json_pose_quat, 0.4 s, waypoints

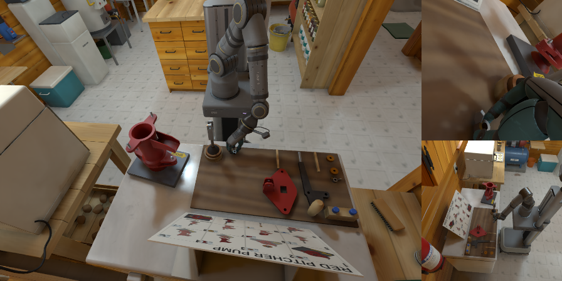R 376 66 23, 0 0 -100, 46 -89 0, 3, tips 13 28 104, 14 51 105, 5 37 60. Base. Camera 879 89 722, -61 -15 -78, -13 99 -9
{"arm": {"position": [0.376, 0.066, 0.023], "rotation": [0.001, 0.971, 0.239, 0.000], "gripper": 0.003, "thumb": [0.013, 0.028, 0.104], "index": [0.014, 0.051, 0.105], "middle": [0.005, 0.037, 0.060]}, "base": [0.000, 0.000, 0.000]}

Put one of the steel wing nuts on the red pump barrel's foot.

{"arm": {"position": [0.379, 0.065, 0.049], "gripper": 0.000, "thumb": [0.014, 0.042, 0.099], "index": [0.016, 0.037, 0.100], "middle": [0.005, 0.037, 0.056]}}
